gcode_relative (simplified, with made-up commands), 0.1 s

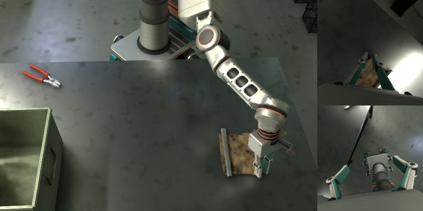R 415 57 278, 0 0 -100, 0 -100 0, 144. L 408 944 34, 7 23 -97, 97 -25 1, 17. Camera 1023 1064 1083, -42 -42 -81, -73 68 2

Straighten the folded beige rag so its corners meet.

T1 G91 G1 X0.0 Y-0.1 Z0.0
T2 G91 G1 X0.3 Y0.4 Z-2.6 A0.0 B0.0 C0.0 S18.6
